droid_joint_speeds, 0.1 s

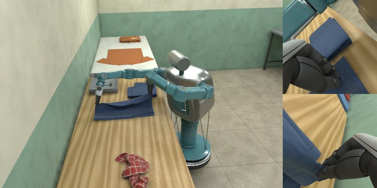R joints 112 38 -76 45 103 -61 -56, 779 -333 96, 30 -10 -95, 60 79 11, 0, tips 19 42 126, 23 54 127, 8 50 126. L joints 124 4 -81 91 126 -68 -36, 391 -121 139, 0 -1 -100, 55 84 -1, 0, tips 14 -39 125, 22 -49 125, 3 -48 124. Torso joints 109. Base. Camera 1515 1158 1018, -55 -69 -46, -77 63 -2

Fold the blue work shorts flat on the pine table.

[0.13, -0.23, -0.01, -0.15, -0.12, 0.02, 0.11, 1.00, 0.000, 0.000, 0.000, 0.000, 0.000, 0.000, 0.000, 0.000, 0.000, 0.08, 0.16, 0.19, -0.21, 0.15, -0.44, -0.26, 1.00, 0.000, 0.000, 0.000, 0.000, 0.000, 0.000, 0.000, 0.000, 0.000, -0.001, 0.000, 0.000, 0.00]
